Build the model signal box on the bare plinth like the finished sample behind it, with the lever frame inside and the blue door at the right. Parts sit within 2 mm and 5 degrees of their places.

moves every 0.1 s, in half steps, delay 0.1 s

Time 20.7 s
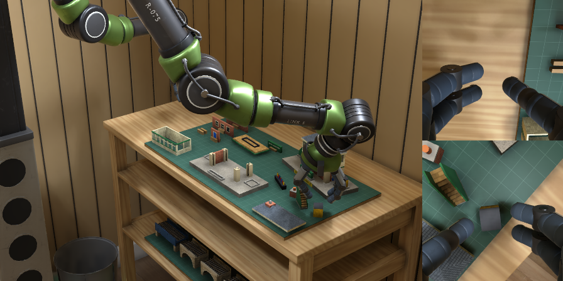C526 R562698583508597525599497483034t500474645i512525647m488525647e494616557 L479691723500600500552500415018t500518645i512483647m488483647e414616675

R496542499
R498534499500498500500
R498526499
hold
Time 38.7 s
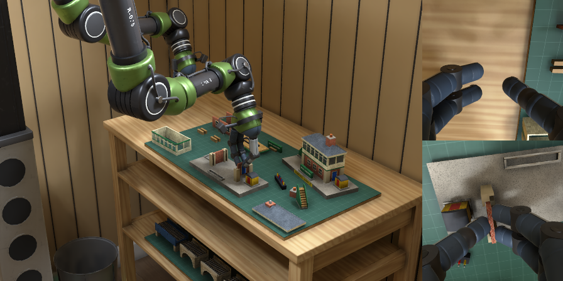C526 R519696624494600508444491582000t500490645i512507647m488507647e461625566 L479691723500600500552500415018t500518645i512483647m488483647e414616675

hold
hold
hold
hold
R499498497t500503499i500497499m500497499 L492466510500490500500
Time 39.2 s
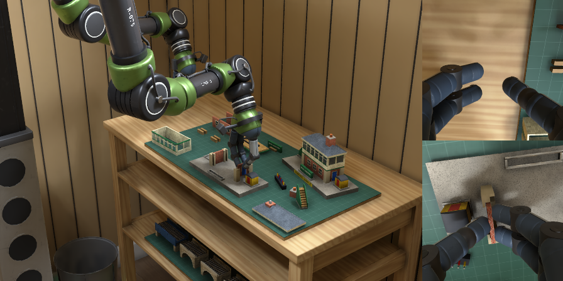C526 R519696624495600508444491582000t500490645i512507647m488507647e461625566 L479691723500600500552500415018t500518645i512483647m488483647e414616675

Rt500500499i500499500m500499500 L483432521500480500500
R499496497t500499500i500502500m500502500 L472400534500470500500
R498492499t500498500i500503500m500503500 L465382540500464500500
R498470510501494498500t500497500i500504500m500504500 L463372546500460500500
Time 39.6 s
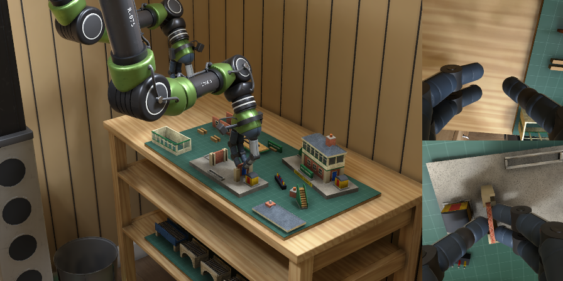C526 R519696624494600508444491582003t500488645i512509648m488509647e461625566 L476679728500600500563500422018t500518645i512483647m488483647e411617674

R500448528503484499500t500492500i500509500m500509500 L460370547500458500500
R501432558503466497500t500494500i500508499m500507500 L463382546500460500500
R502430589504450495500t500497500 L467400541500464500500
R502432610504438495500 L476432527500474500500
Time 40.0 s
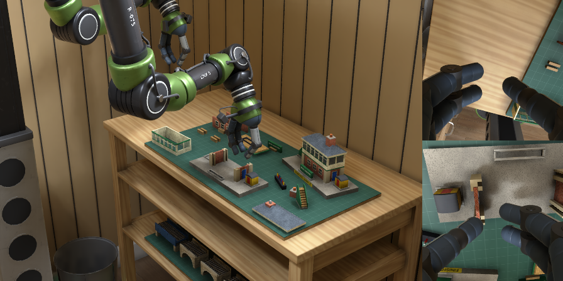C526 R519687632495600508433490573017t500482645i512516647m488516647e461624569 L470660736500600500579500438018t500518645i512483647m488483647e408617676

R502436621506432496500i500501500
R501440625506430496500
R501442625508430497500 L498494499
R502442627508428497500
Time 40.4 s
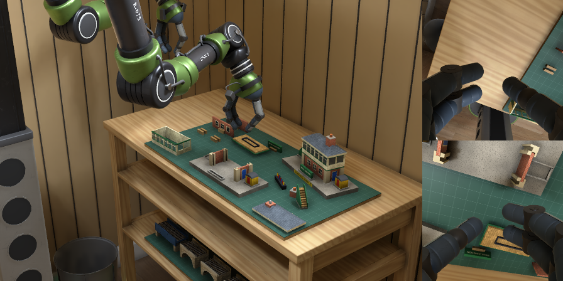C526 R520678652494599508410491543018t500482645i512517647m488517647e465622579 L469656738500600500582500443018t500518645i512483647m488483647e408617676

R502444627510428497500
R502446627510428497500
R501448629511426498500
R503450630511426500500
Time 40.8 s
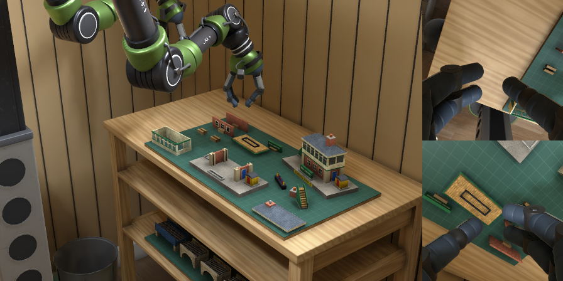C526 R520669672491599510401490505018t500482645i512517647m488517647e469617590 L469656738500600500582500443018t500518645i512483647m488483647e408617676

R503452630511426500500
R503454630511426500500
R502458627510428502500
R504464617510434502500
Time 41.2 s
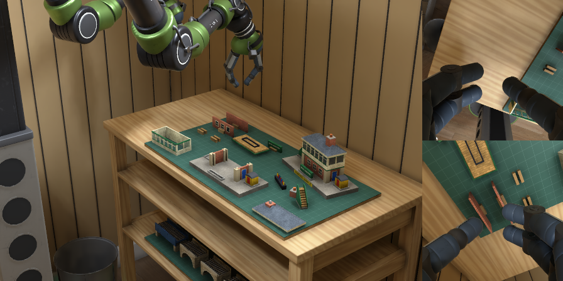C526 R521663693486599509407490464018t500482645i512517647m488517647e474608603 L469656738500600500582500443018t500518645i512483647m488483647e408617676

R504472600507444503500
R502482567506462502500
hold
hold
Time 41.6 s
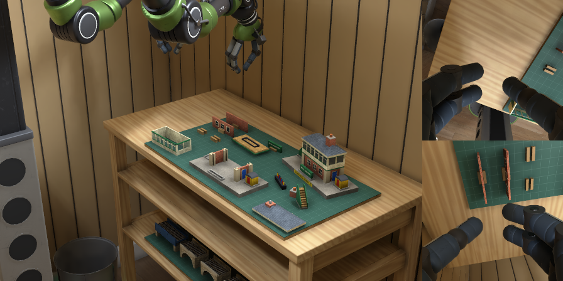C526 R521659707483598508419491442018t500482645i512517647m488517647e479598613 L469656738500600500582500443018t500518645i512483647m488483647e408617676

hold
hold
hold
hold
